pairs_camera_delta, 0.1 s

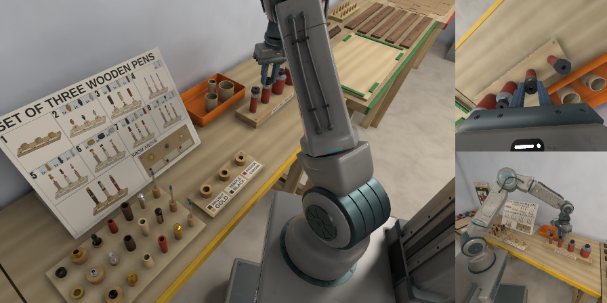R 134 -237 935, -5 68 73, -94 21 -26, 25. Base. Camera 1495, 5 -68 -73

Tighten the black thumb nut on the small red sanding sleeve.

position x=-1 y=-1 z=-1 rotation rx=-1.0 ry=+16.1 rz=+17.5 grip=-25 | base forward=+0 left=+0 turn_left=+0.0
